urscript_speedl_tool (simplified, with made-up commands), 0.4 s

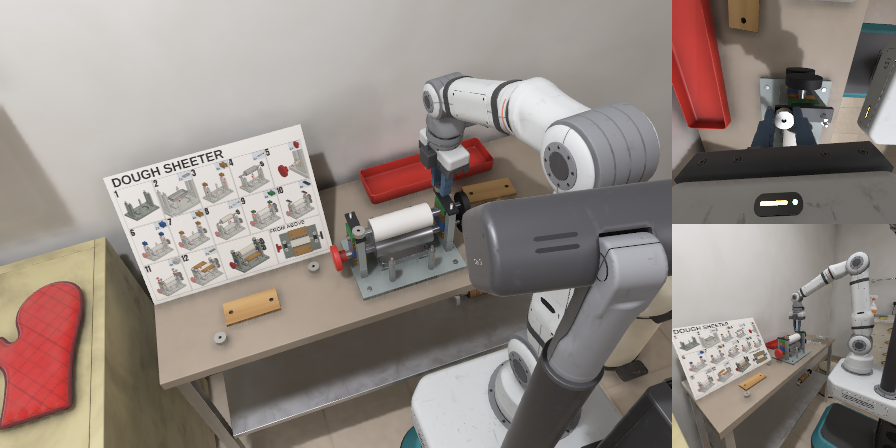R 141 774 761, 0 100 0, 41 0 -91, 23. Base. Camera 1697, -8 75 65, 99 10 0

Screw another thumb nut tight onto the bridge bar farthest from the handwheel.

speedl(in_tool([-0.002, 0.001, 0.000, -0.01, 0.00, 2.09]), a=5)
rq_move(255)
set_base([0.000, 0.000, 0.000])
